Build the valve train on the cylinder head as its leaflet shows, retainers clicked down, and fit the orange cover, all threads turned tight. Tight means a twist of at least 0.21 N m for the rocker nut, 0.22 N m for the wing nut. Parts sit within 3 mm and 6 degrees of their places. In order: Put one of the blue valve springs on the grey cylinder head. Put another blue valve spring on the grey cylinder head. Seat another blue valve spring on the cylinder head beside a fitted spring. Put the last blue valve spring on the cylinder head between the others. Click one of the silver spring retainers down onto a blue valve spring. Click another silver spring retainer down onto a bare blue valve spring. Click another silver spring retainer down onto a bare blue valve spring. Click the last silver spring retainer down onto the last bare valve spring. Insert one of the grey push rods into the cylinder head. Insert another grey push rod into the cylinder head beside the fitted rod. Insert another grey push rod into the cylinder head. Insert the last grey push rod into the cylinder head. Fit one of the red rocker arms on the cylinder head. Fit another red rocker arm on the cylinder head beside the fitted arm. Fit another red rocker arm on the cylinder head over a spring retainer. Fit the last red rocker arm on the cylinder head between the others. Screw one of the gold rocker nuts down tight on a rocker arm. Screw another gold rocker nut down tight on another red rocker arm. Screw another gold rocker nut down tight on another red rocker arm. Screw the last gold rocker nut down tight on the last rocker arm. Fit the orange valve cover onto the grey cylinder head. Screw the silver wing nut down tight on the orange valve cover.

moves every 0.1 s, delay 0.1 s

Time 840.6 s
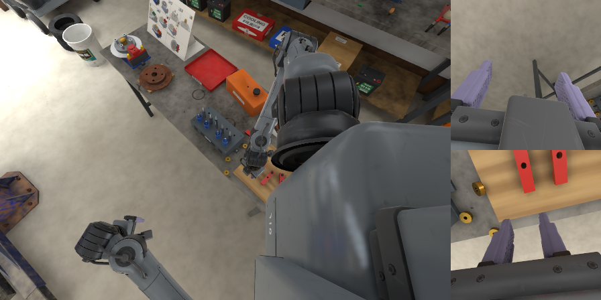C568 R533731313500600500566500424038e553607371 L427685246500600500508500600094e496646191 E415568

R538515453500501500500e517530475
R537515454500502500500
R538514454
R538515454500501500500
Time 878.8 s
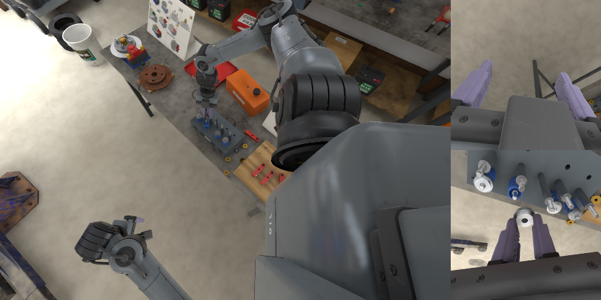C568 R479710380493596474597501477022e539593378 L427684246500600500508500600094e496646191 E415568

R492525500
R498514501
R500506502
R500502500500500500500
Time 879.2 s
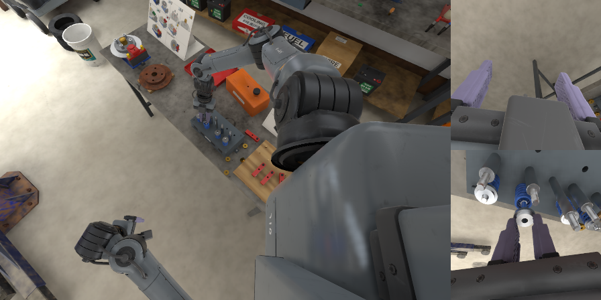C568 R476719381493597475597501474022e533605373 L427684246500600500508500600094e496646191 E415568

hold
hold
hold
R501503501501500499500
R501507502
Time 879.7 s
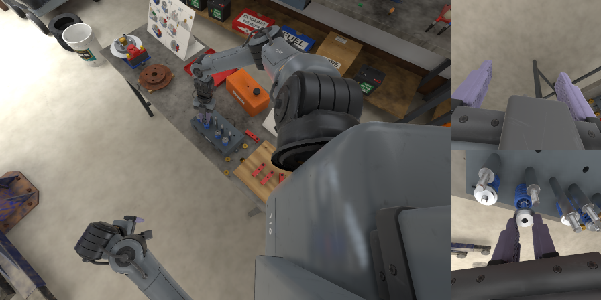C568 R476720380493597475597500474022e533606373 L427684246500600500508500600094e496646191 E415568

R501509501
R500509500501500500500
R500510500
R501512500
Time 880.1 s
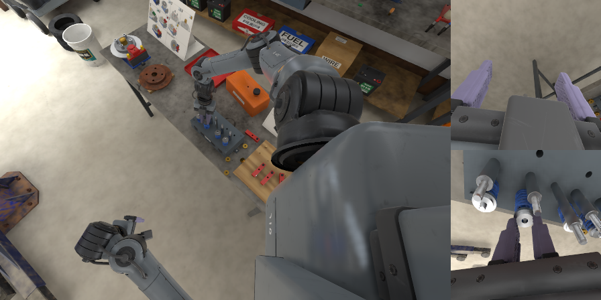C568 R477724381494597476597500474022e532608371 L427684246500600500508500600094e496646191 E415568

R500512500
R500511500
R501510500
hold
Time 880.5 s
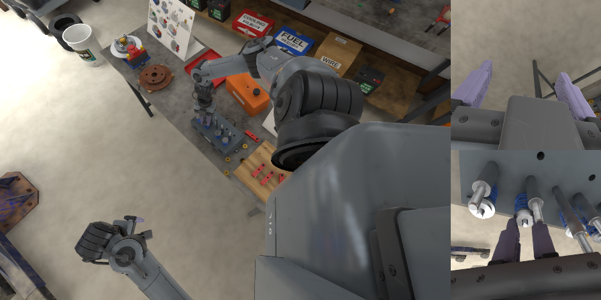C568 R477726381494597475597499474022e530611370 L427685246500600500508500600094e496646191 E415568

R501504500
R501499500
R501498500
hold
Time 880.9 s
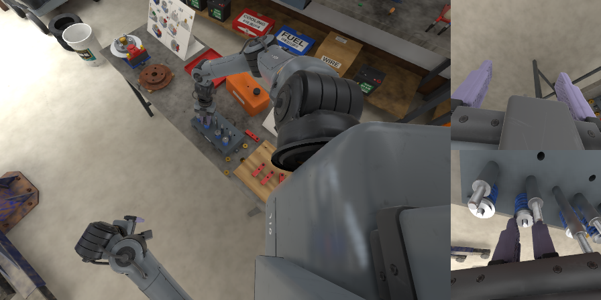C568 R477726381494597477597500474021e530610370 L427684246500600500508500600094e496646191 E415568

R500498500
hold
R500500500500500500500
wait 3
R500500500500500500510
hold
hold
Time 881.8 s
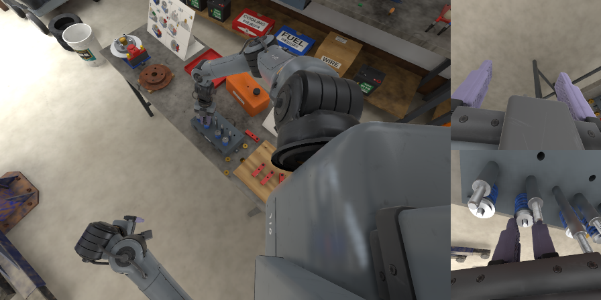C568 R477726381494597477597500474021e530611370 L427684246500600500508500600094e496646191 E415568

hold
R501499500
R503485499
R505468496
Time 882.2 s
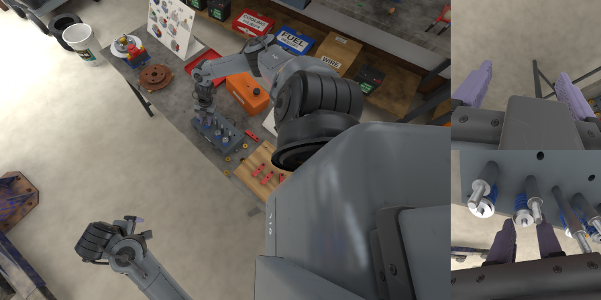C568 R477725381494597477597500474031e531610370 L427684246500600500508500600094e496646191 E415568

R509460490500501499500
R513462481500502499500
R520476469500502499500
R527493459501502499500
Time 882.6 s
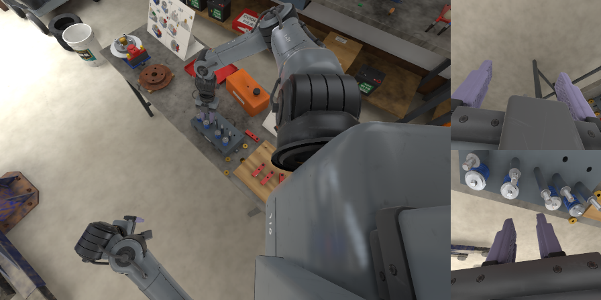C568 R482709374494597478596500473031e540595377 L427684246500600500508500600094e496646191 E415568

R533502452501503499500
R537504451502504499500
R539504453503505498500
R541504455503506498500
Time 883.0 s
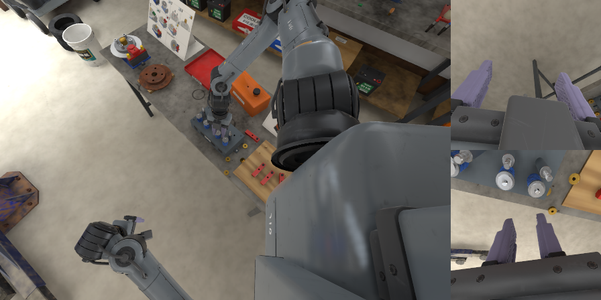C568 R497709353495598481595498467031e543581380 L427684246500600500508500600094e496646191 E415568

R542504465503506498500
R543505476503507498500
R549506486504507498500
R557505491504507498500
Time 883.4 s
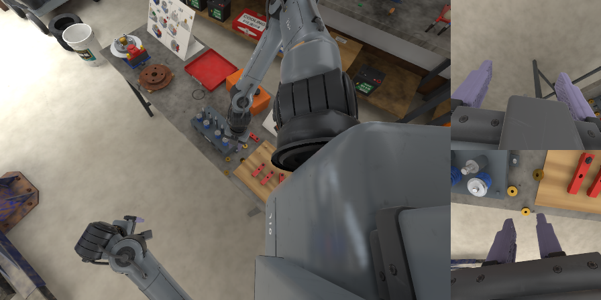C568 R516712339497599487591498458031e544578381 L427684246500600500508500600094e496646191 E415568

R560504489503506498500
R559503483503505499500
R558503478503504499500
R557503475502503499500
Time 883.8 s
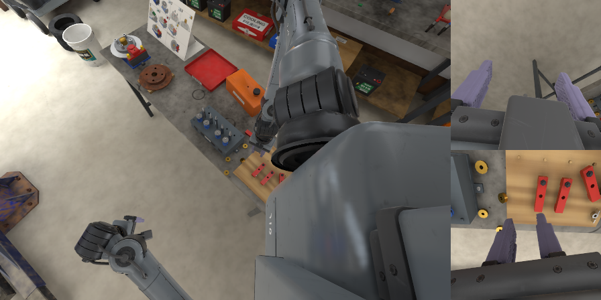C568 R543713333498600493586498450031e546578380 L427684246500600500508500600094e496646191 E415568

R555502472502502500500
R554502470502503500500
R552503467502503499500e535526484
R549504464502503499500e535529480
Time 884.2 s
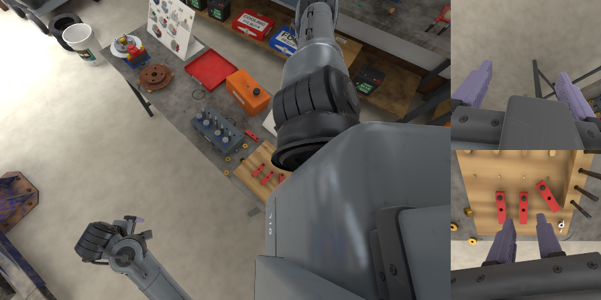C568 R568714320499600496584498446031e559586377 L427684246500600500508500600094e496646191 E415568

R540505462502503500500e534529477
R532506463502503500500e533528474
R516510468502503500500
R502513475
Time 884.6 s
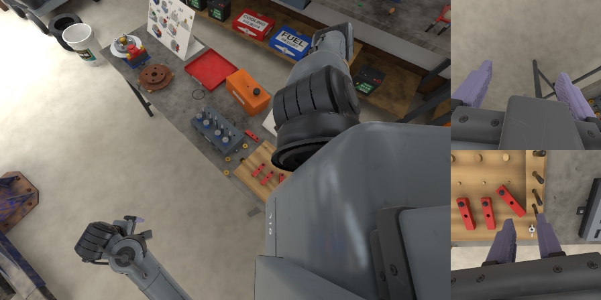C568 R584717304500600498581499442031e574599367 L427684246500600500508500600094e496646191 E415568

R496510486501501500500
R498504496
hold
hold
